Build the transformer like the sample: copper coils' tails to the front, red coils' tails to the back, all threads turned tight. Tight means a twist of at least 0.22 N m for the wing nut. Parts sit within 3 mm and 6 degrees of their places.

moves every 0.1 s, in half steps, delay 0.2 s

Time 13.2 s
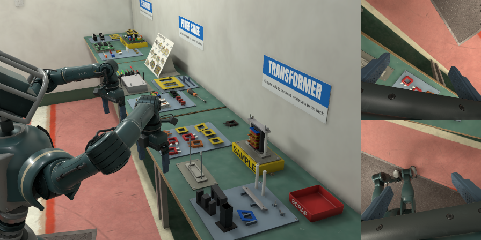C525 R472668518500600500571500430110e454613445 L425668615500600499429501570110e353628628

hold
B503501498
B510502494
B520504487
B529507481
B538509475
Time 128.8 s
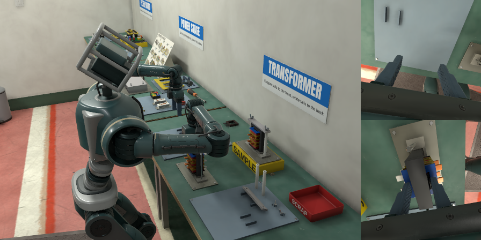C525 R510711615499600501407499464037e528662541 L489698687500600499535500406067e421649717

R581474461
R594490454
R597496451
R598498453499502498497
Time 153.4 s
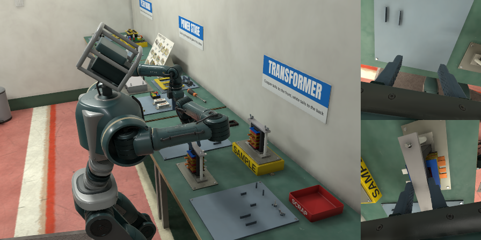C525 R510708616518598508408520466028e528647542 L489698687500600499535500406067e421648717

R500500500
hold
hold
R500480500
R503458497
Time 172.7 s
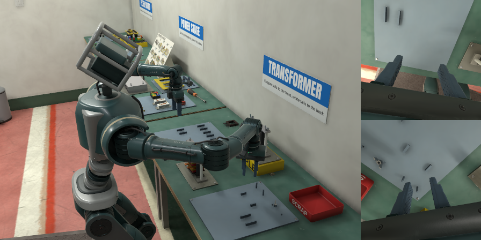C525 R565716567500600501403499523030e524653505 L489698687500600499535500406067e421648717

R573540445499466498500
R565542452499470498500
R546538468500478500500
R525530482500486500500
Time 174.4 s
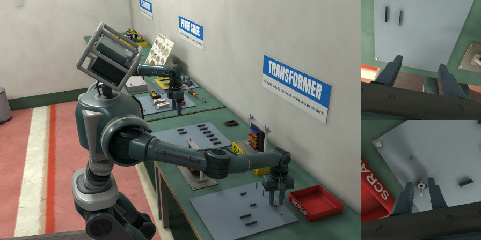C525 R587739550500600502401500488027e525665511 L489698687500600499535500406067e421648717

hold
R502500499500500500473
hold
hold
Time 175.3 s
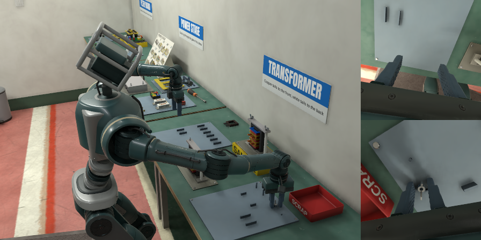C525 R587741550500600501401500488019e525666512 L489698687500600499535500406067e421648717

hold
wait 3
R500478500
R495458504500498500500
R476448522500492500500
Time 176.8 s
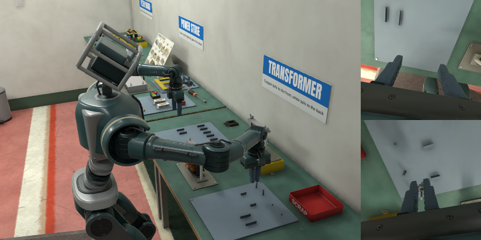C525 R566722570500600501405500468011e525656508 L489698687500600499535500406067e421648717

R426468571501482502500e509484540 Le500500500
R427470572501482502500
R426468571500482500500
R424464571500482500500
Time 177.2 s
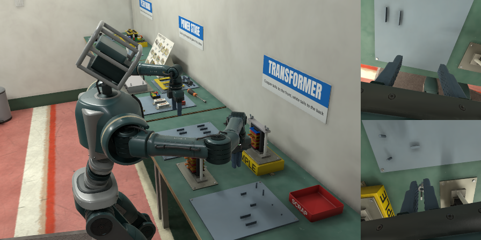C525 R550714586500600501411500455011e527652515 L489698687500600499535500406067e421647717

R424468571500482500500
R426468571500482500500
R426468571501480502500
R426468571501480502500
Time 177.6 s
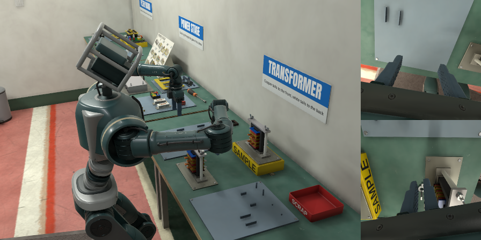C525 R533707602500600501418500443011e528649527 L489698687500600499535500406067e421648717

R426470571500482500500
R427476568500482500500e485480578
R432484564500482500500e482482571
R450500549500488500500
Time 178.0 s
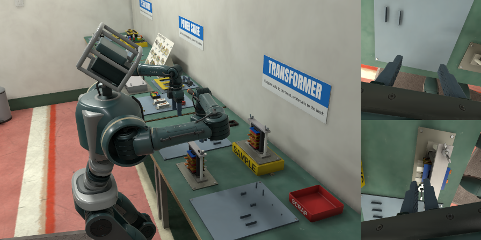C525 R517700618500600501427500431011e527645543 L489698687500600499535500406067e421648717

R468512529501492502500
R487510511
hold
R500500500
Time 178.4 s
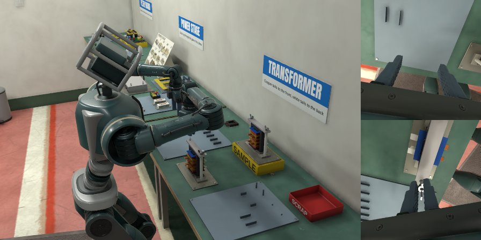C525 R505699629499600500435500424011e524643556 L489698687500600499535500406067e421648717

hold
hold
R502506499500498500500
R502512499
R500512500
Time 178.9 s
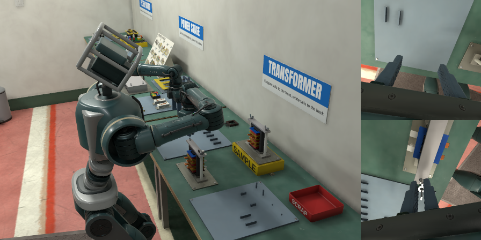C525 R505699630499600501435500424011e524644556 L489698687500600499535500406067e421648717

R500510500500504500500
R500508500500528500500
R499508498500556500500
R497506497500570500500
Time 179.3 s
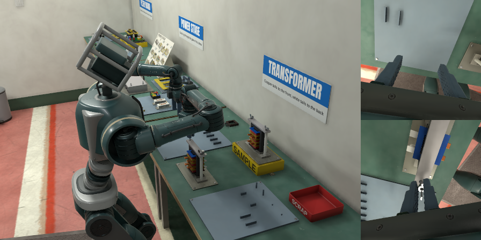C525 R505702630499600501435500424011e524645556 L489698687500600499535500406067e421648717

R497504497500570500500
R497502499500542500500
R500500500500514500500
hold
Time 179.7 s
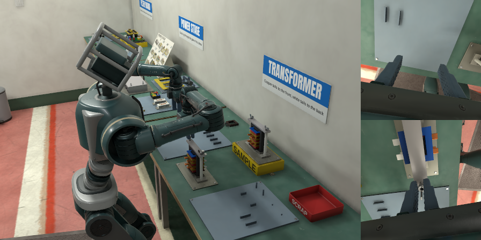C525 R504703629499600501407499463011e525644556 L489698687500600499535500406067e421648717

R500500500
R500502500
R500510500
R500518500500502500500
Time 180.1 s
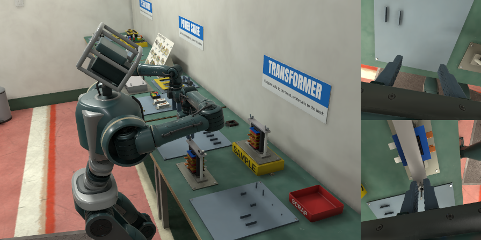C525 R504703629499600501405499469011e525644556 L489698687500600499535500406067e421648717

R498514501500514500500
R498504501500528500500
R496502501500546500500
R496502501500562500500
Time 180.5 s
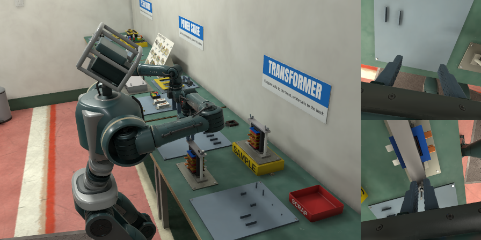C525 R504705629499600501403499476011e525645556 L489698687500600499535500406067e421648717

R495502504500574500500
R495502504500578500500
R497502503501574502500
R497502503500566500500
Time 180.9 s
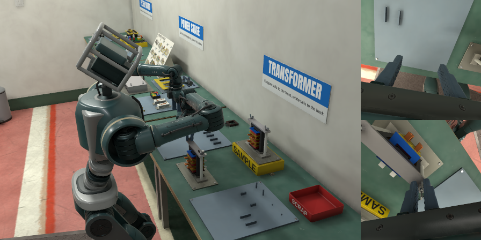C525 R503706629499600501403499524011e524645556 L489698687500600499535500406067e421648717

R499502503500550500500
R499502503500534500500
R498502501500518500500
R500502500
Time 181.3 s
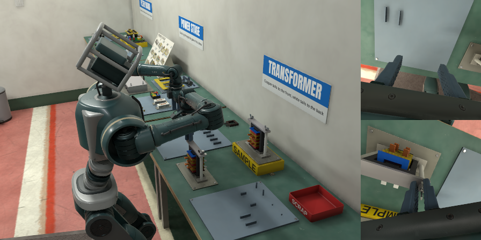C525 R503706629499600501422499563011e524643557 L489698687500600499535500406067e421648717

hold
hold
R500502500500500500539
hold
hold
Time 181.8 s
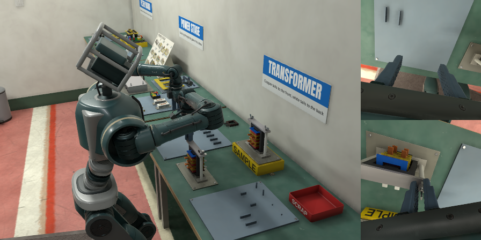C525 R503706629499600501425499566011e524643557 L489698687500600499535500406067e421648717

hold
hold
hold
hold
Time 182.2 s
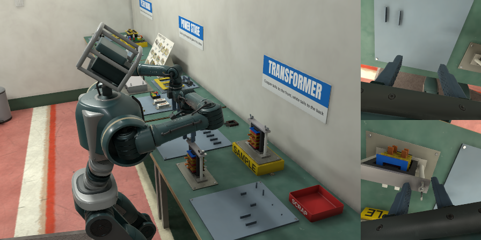C525 R503706629499600501425499566043e524643557 L489698687500600499535500406067e421648717

hold
R491496504
R471490507
R460490509e490484519
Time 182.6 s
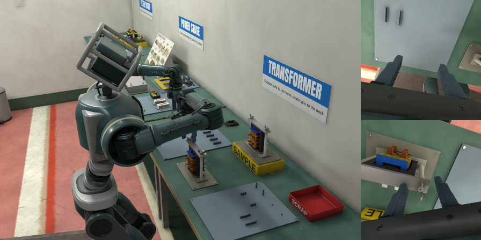C525 R502706629499600501425499567050e524643557 L489698687500600499535500406067e421648717

R463494510
R473498514
R483500523
R494500534
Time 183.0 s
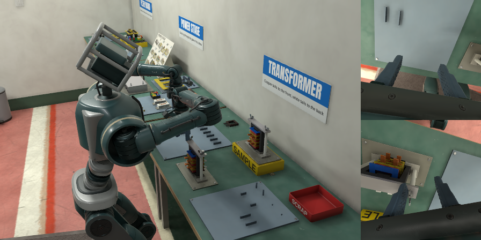C525 R495704632499600501425499566051e522641561 L489698687500600499535500406067e421648717

R510500537
R523500532
R533500524
R536500510
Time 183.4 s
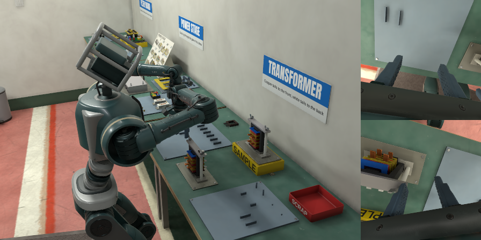C525 R495704638499600500425499567050e520642566 L489698687500600499535500406067e421648717

R531500492
R522500479
R514500469
R499500464
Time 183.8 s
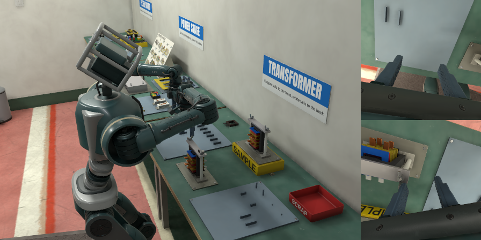C525 R501704639498600501425498566050e520643567 L489698687500600499535499406067e421648717

R484500463
R472500470
R464500484
R466500500
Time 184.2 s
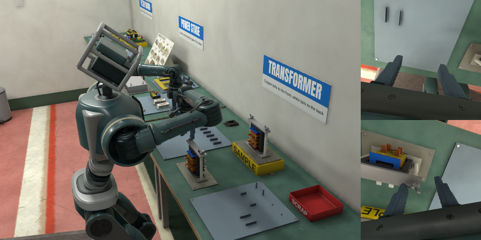C525 R500704632499600501425499566050e523642560 L489698687500600499535499406067e421648717

R473500514
R482500526
R496500536
R512500536
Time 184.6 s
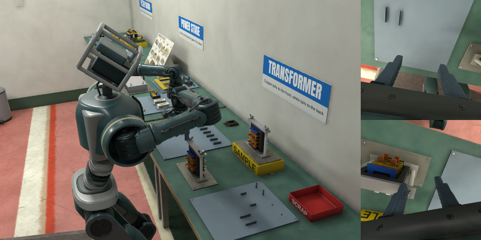C525 R494704633499600500425499567051e522641562 L489698687500600499535500406067e421648717

R525500531
R532500522
R535500508
R531500491
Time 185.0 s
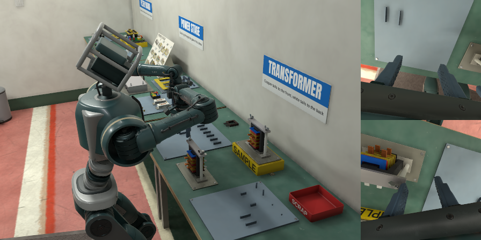C525 R497704640499600500425499567050e519642567 L489698687500600499535500406067e421648717

R521500477
R511500468
R497500463
R481500467
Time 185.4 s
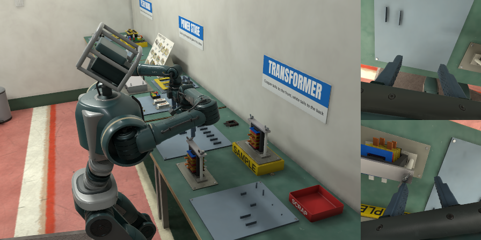C525 R502704637498600501425498566050e521643565 L489698687500600499535499406067e421648717

R469500473
R465500486
R468500501
R474500516
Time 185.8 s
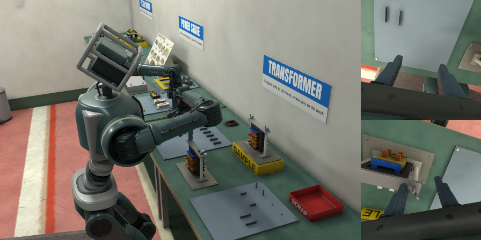C525 R498704631499600501425499566050e523642560 L489698687500600499535500406067e421648717

R483500530
R499500537
R514500537
R526500529
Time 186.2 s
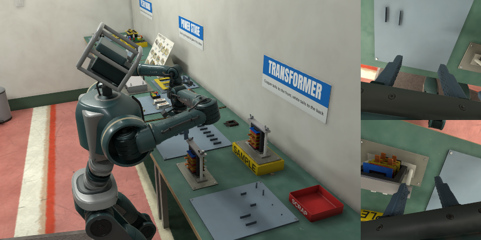C525 R494704635499600500425499566051e521641564 L489698687500600499535500406067e421648717

R533500520
R534500504
R530500489
R521500475
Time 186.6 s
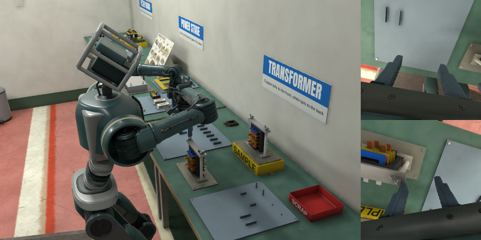C525 R499704640498600500425499566050e519643568 L489698687500600499535500406067e421648717

R509500467
R493500464
R478500465
R467500474
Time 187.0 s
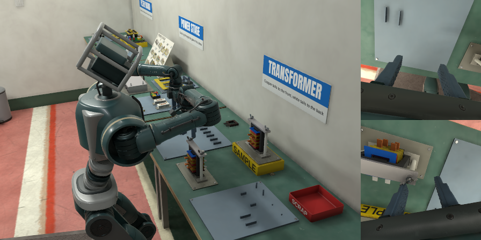C525 R502704635499600501425498566050e522643563 L489698687500600499535499406067e421648717

R463500488
R468500506
R475500520
R488498530
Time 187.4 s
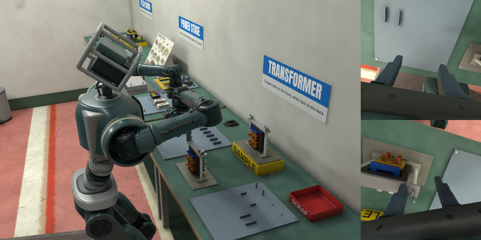C525 R496704631499600501425499566051e523642560 L489698687500600499535500406067e421648717

R501500536
R515500535
R528500528
R534500517
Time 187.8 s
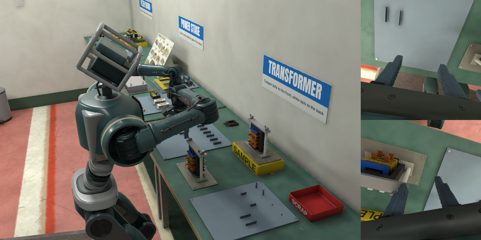C525 R494704637499600500425499567051e520642566 L489698687500600499535500406067e421648717

R535500502
R529500487
R518500474
R511500472
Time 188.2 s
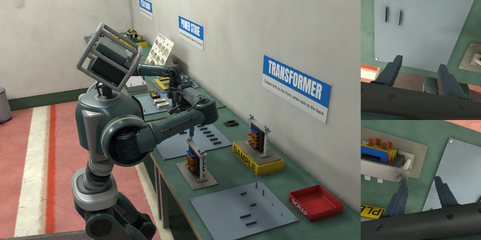C525 R501704640498600501425498566050e520643567 L489698687500600499535500406067e421648717

hold
hold
hold
R499490498500492500500
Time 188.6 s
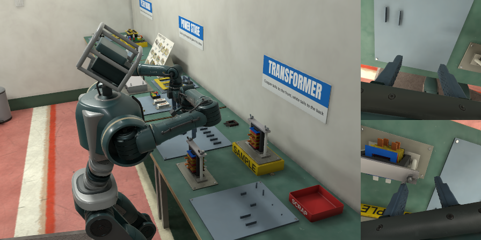C525 R503704636499600501425498566050e522643563 L489698687500600499535500406067e421648717

R500480496500482500500
R502480493500460500500
R502488493500438500500
R501492491500422500500
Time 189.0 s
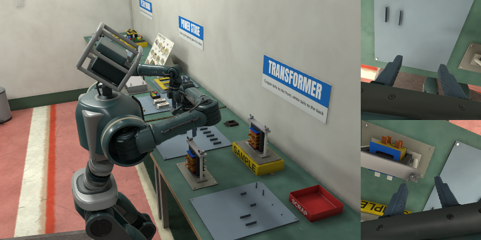C525 R503701635499600501418499558050e522642562 L489698687500600499535500406067e421648717

R500494489500414500492
R500498489500412500500
R503502490500412500484
R503506490500414500500
